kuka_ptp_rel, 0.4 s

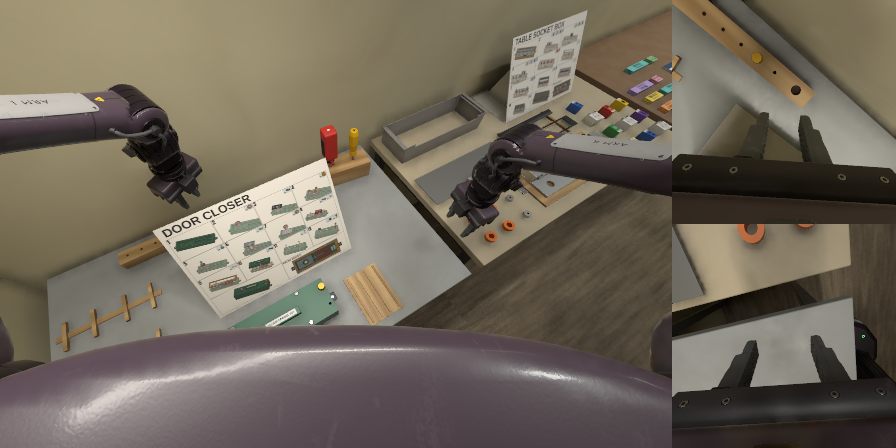R joints 90 50 -124 83 -56 4 13, 495 -340 122, 0 0 -100, -93 -37 0, 58. L joints 105 47 -136 84 -58 4 -169, 533 386 188, 7 15 -99, 90 -43 0, 33. Torso joints 926. Base. Head 0 60. Camera 124 0 769, 49 0 -87, 0 -100 0

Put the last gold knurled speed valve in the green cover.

R: PTP_REL {A1 -0.04, A2 -0.04, A3 0.00, A4 -0.07, A5 0.03, A6 0.02, A7 -0.02}
L: PTP_REL {A1 -7.92, A2 1.64, A3 -3.84, A4 -10.15, A5 8.98, A6 0.80, A7 -3.93}
